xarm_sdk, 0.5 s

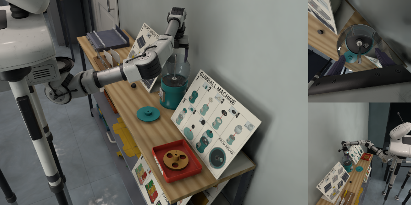R 812 93 269, 0 -1 -100, 82 -57 0, 89. Camera 197 -963 909, 34 72 -60, 91 -42 0
arm.set_servo_cartesian([812.0, 93.1, 269.0, 179.7, 0.5, 55.2])
arm.set_gripper_position(687)

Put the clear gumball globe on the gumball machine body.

arm.set_servo_cartesian([814.2, 93.4, 259.1, 179.7, 0.5, 55.3])
arm.set_gripper_position(727)
